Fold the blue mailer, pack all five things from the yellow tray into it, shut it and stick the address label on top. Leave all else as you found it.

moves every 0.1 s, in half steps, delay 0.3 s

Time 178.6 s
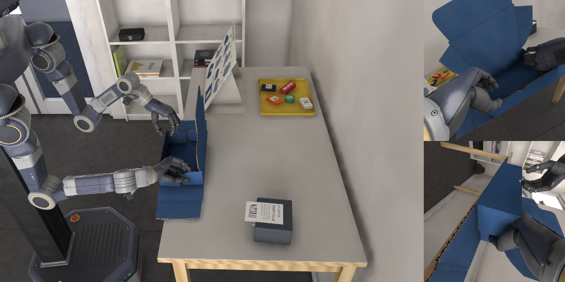C540 R468731474588547497505496600000t515539623i521550625m504552625r487553620l472549609e350724456 L449716522512596473403517518026t515474624i521432625m504433625r488432622l472430609e360721556

L536500553499526472500
L538500552499526472500
L538502552499526474500
L538502552499526474500
L535504549497526474500
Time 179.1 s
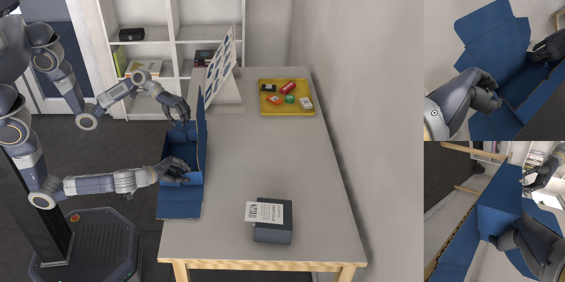C540 R468730474589546497505496600000t515538623i521549625m504552625r487553620l472549609e350724456 L459716536528590466418541540026t515474624i521432625m504433625r488432622l472430609e360721560

L532510543498522476500
L525524528499516482500
L518542509500510490500
L513556496
L510560488
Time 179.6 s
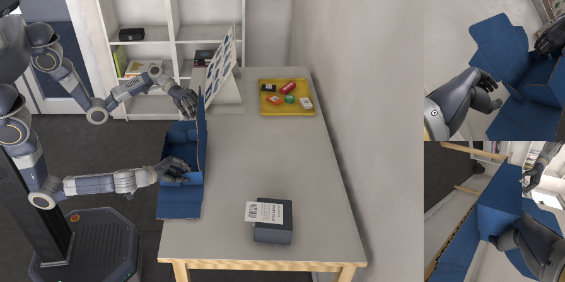C540 R468730474588546497505496600000t515538623i521549625m504552624r487553620l472549609e350724456 L470717549540581456441559556026t515474624i521432625m504433625r488432622l472430609e369718565

L494548479500498500500
L473524462500496500500
L465506449502492500500
L469498440500488500500
L480500434500484500500
